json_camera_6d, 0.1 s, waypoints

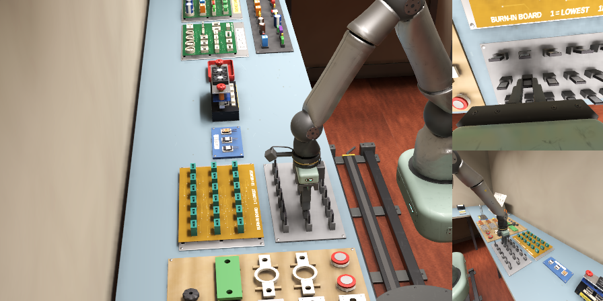R 200 130 1908, 4 84 53, -5 -53 85, 19. Base. Camera 1984, -4 -85 -53
{"arm": {"position": [0.200, 0.130, 1.908], "rotation": [-0.998, 0.060, -0.017, -0.046, -0.532, 0.845], "gripper": 0.019}, "base": [0.000, 0.000, 0.000]}

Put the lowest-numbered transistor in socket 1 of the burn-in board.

{"arm": {"position": [0.199, 0.097, 1.887], "rotation": [-0.998, 0.055, -0.019, -0.045, -0.531, 0.846], "gripper": 0.000}, "base": [0.000, 0.000, 0.000]}
